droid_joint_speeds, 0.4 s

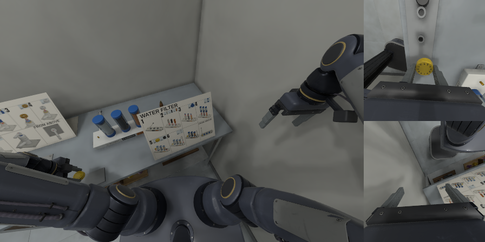R joints 34 -20 16 99 -14 93 -20, 259 -358 382, 0 0 -100, 0 100 0, 110. L joints 52 15 -13 112 2 43 -139, 221 497 79, 5 -16 -99, 95 30 0, 44. Torso joints 575. Base. Camera 44 -5 720, 59 -4 -80, -7 -100 0

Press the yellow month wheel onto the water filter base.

[0.00, 0.00, 0.00, 0.00, 0.00, 0.00, 0.00, 0.00, -0.46, 0.16, 0.08, -0.45, -0.11, 0.28, 0.86, 0.74, 0.000, 0.000, 0.000, 0.000]
